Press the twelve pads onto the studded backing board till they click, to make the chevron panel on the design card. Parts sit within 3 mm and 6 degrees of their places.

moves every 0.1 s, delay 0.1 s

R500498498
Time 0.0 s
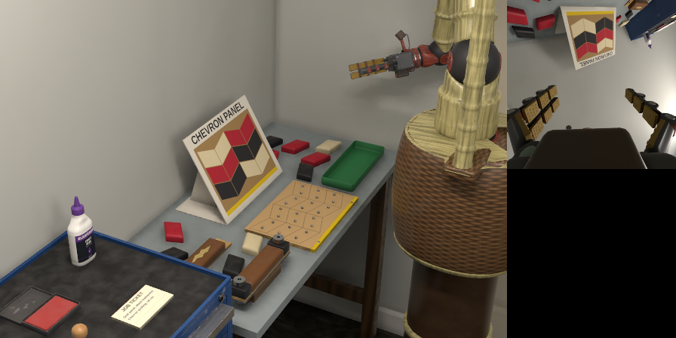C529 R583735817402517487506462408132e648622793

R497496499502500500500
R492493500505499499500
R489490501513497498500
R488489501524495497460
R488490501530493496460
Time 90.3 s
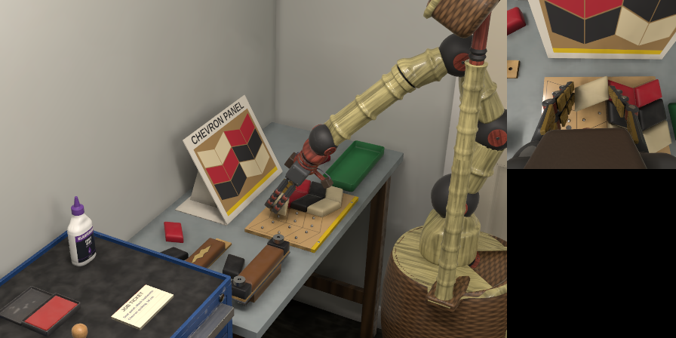C529 R524803744461586534548487587073e633678709

hold
hold
hold
R502505501499500500500
R502512500
R502512500
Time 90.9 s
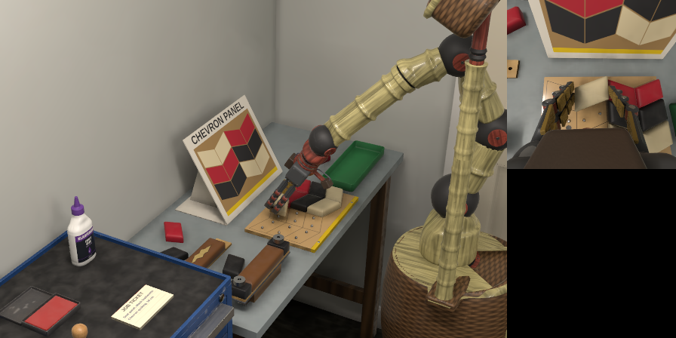C529 R524805744462586534548487587073e631679710

R501507500500500500510
R502502500500500500508
hold
hold
hold
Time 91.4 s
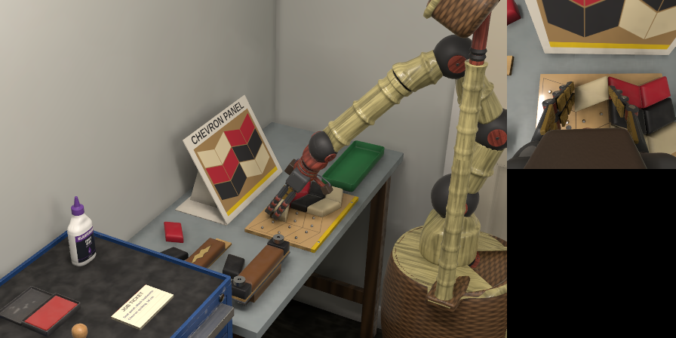C529 R524808744462586534548487587074e630680710

hold
hold
hold
R501488501497500499500
R501479504495501498500
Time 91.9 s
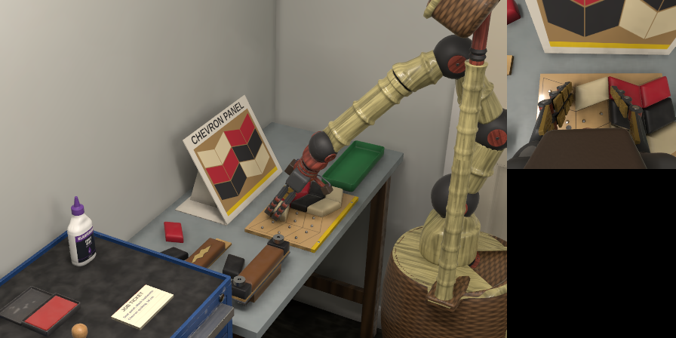C529 R524807744462587533548488587081e630679710

R503481515494501497500
R506490526494501496500
R506499530495501497500
R506505526496501498500
R506512516
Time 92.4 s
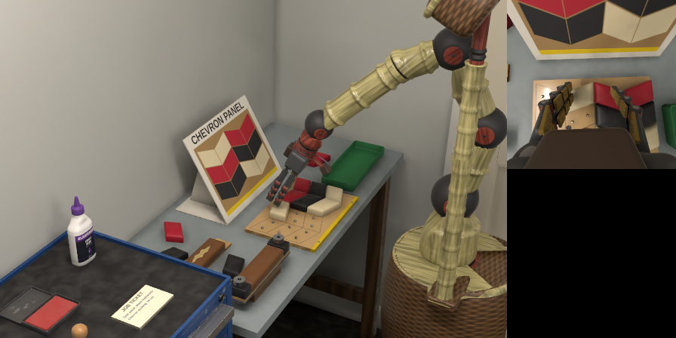C529 R526803754467591524549494587081e629675712

R504515508
R504517503
R505521504
R505521505
hold
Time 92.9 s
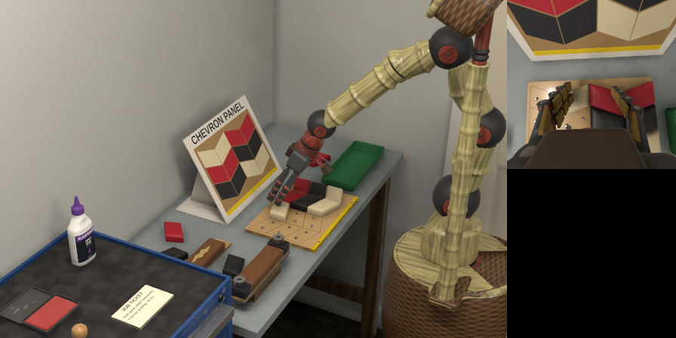C529 R526805756464591521549499587084e626675714

hold
hold
R503507501
R499496497503499495510
R495488492504499496504
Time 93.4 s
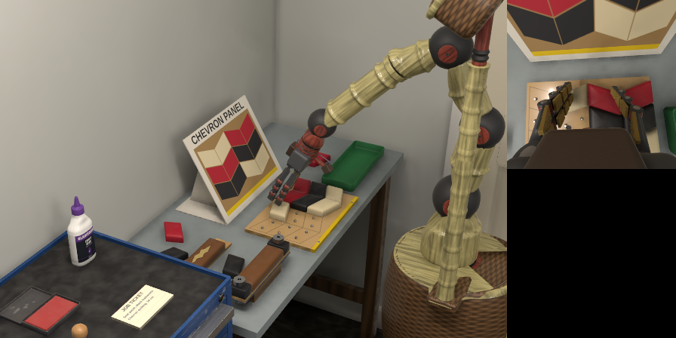C529 R527805756465592520549500587081e626675714

R490480488505499498500
R480479477503497500500
R470484471501496502503
R463492467500495502500
R460496465499494502500
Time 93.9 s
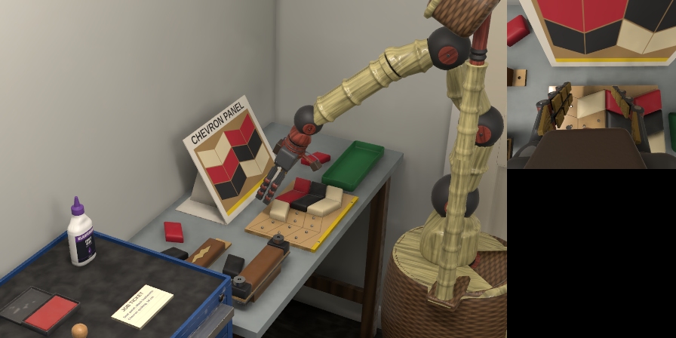C529 R516798746466591522545495589085e625675712

R459497463499494502500
R460498462499494502500
R461498462499494503500
R460498463498495503500
R459498465498494503500
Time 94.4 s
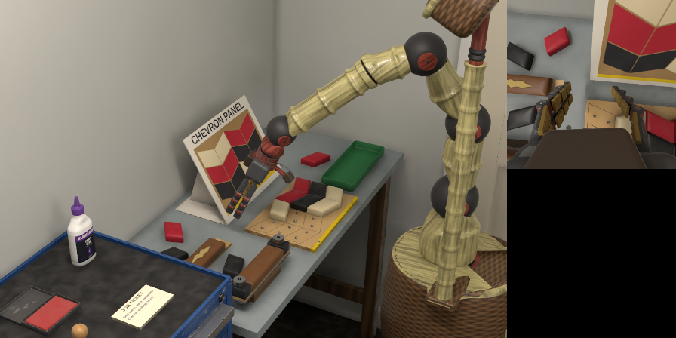C529 R491797725461590518535497593085e608679710

R457498467499494503500
R454498473499494503500
R451498482499494503500
R449499497499494503500
R450500510499495504500
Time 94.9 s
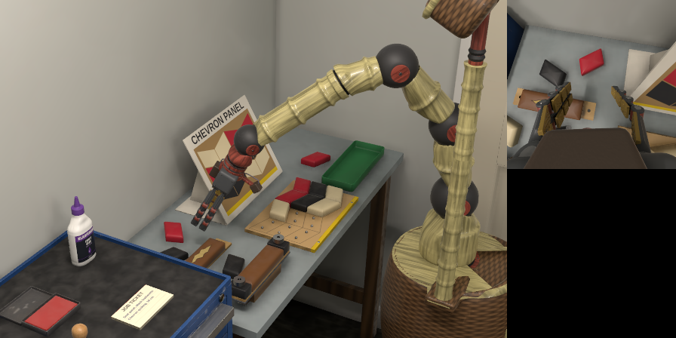C529 R466798714457589513526498597085e589686707

R456504516499495504500
R465507515500495504500
R477508512500496503500
R486505508500497503500
R494502505500498502500
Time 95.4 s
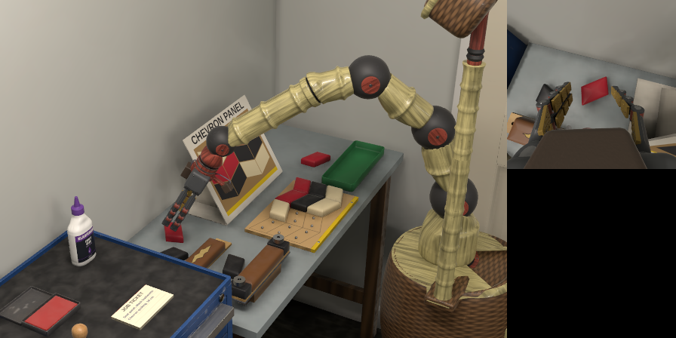C529 R449802720453588509519500598085e578693710

R498500502
R500499501
hold
hold
hold
R503508503500499501500
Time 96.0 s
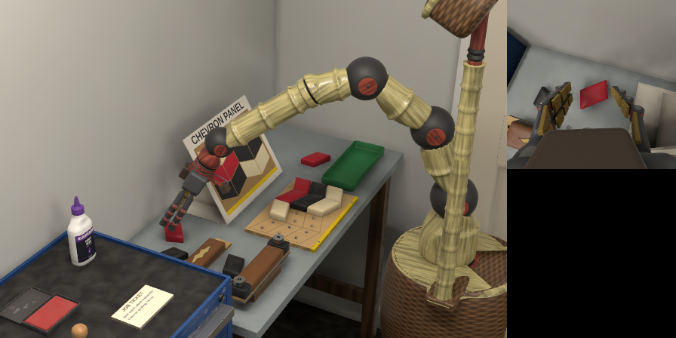C529 R448802720451587509518500598085e576694711

R504518505
R502522504500499500500
R498517502
R498512501
R500507501
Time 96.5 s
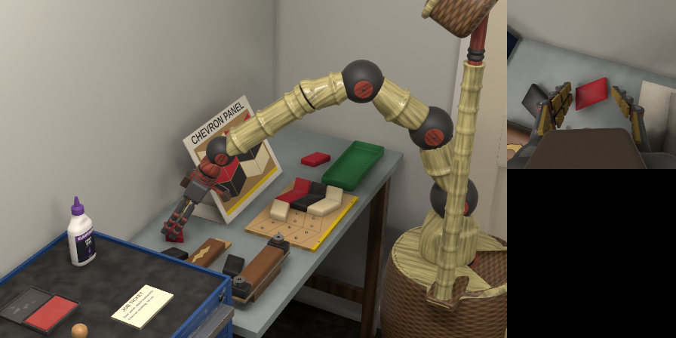C529 R448811722451587508516500599085e573697712

R501502500
hold
hold
R501498500500500500477
hold
hold
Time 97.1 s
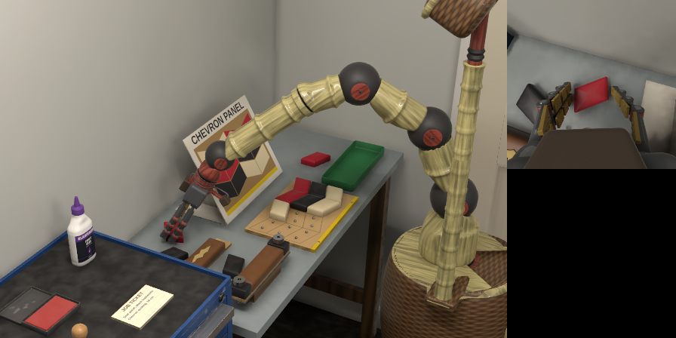C529 R447813722451587508516500599085e572698712

hold
hold
hold
hold
hold
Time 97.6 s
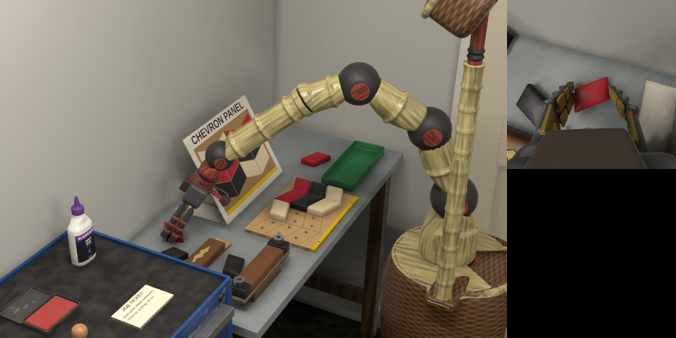C529 R447813722451587508516500599073e572698712

hold
hold
R507488499
R513477496500501500500
R521465492500503500500
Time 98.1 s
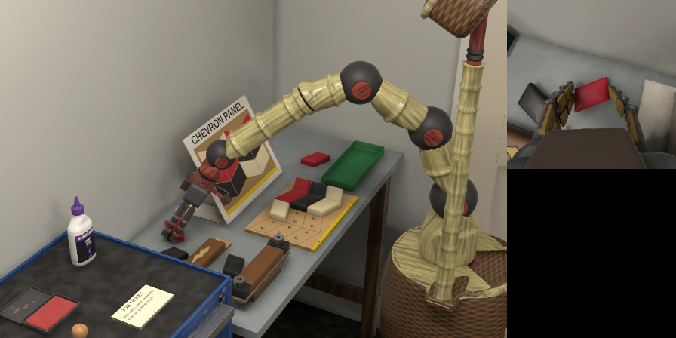C529 R450809721451587508517500599073e576695711

R528463489501504499500
R535469486502505498500
R540480485502505498500
R545491488501505498500
R549496494501505498500
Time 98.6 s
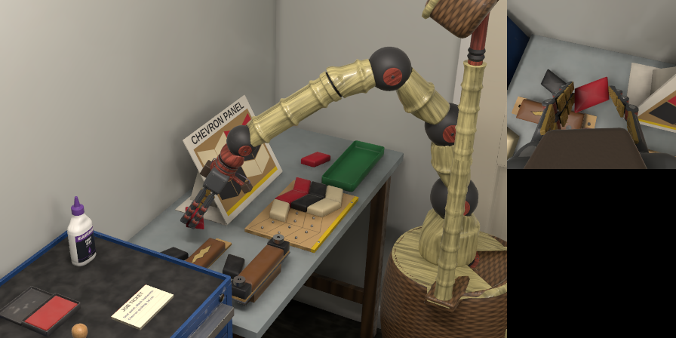C529 R468797714453587515525497597073e593684707

R550499503501505498500
R550499510501505498500
R548500515502505499500
R547500518502505499500
R547500520502505498500
